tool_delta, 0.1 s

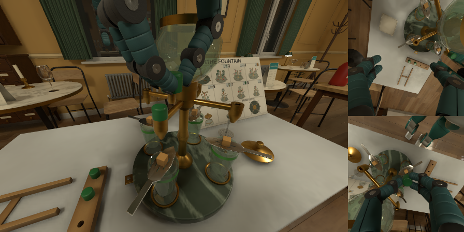R 0 20 120, -2 100 -1, -78 -2 -62, 11, tips 0 -14 145, 12 14 146, -12 14 146. L -116 -22 283, 0 100 0, 58 0 -82, 104, tips 0 61 146, 12 -60 147, -12 -60 147. Base. Head 1 30. Camera 301, 0 50 87, 100 0 0

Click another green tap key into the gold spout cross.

R509449478500502479489t500512495i500490496m500489496 L500500500500500500501i500500500m500499500 B500500500 E501500
